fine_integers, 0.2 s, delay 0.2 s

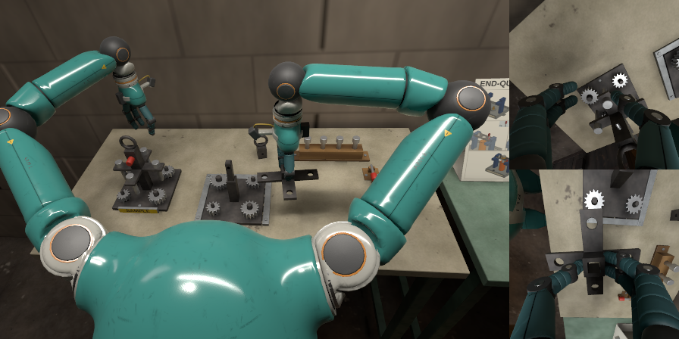R 350 -140 1035, 2 0 -100, 100 9 2, 24, tips 0 -21 145, 12 20 146, -12 20 146. L 558 292 1015, 0 0 -100, -58 -81 0, 48, tips 0 33 145, 12 -32 147, -12 -32 147. Base. Camera -199 -137 1571, 71 10 -70, 7 -100 -7
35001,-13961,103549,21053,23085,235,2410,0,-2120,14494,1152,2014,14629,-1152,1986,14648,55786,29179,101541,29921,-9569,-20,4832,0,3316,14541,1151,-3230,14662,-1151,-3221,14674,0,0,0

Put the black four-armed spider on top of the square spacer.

36650,-5265,106181,21743,22526,215,943,0,106,13553,1152,318,13994,-1151,175,14001,55780,29208,101614,29915,-9567,6,4904,0,3303,14544,1151,-3255,14663,-1151,-3261,14674,-2,0,0
